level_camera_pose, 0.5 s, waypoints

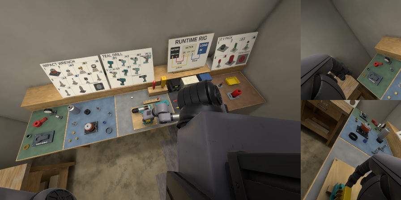R -20 825 242, 1 100 0, -100 1 -4, 19, tips 14 23 124, 22 69 126, 5 45 63, -12 43 56, -28 40 51. L -451 225 42, 0 100 0, 99 0 -12, 96, tips 15 12 123, 26 -105 124, 5 -106 125, -16 -106 122, -40 -102 103. Base. Head -83 62. Camera 1723, 0 89 46, 100 0 0
R495706310501600500400501496019t500500500i500500500m500500500r500500500l500500500 L387556260500600500599500488096t500500500i500500500m500500500r500500500l500500500 B500500500 E500500

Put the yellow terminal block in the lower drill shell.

R495708310500600500400500498004t504522494i498478493
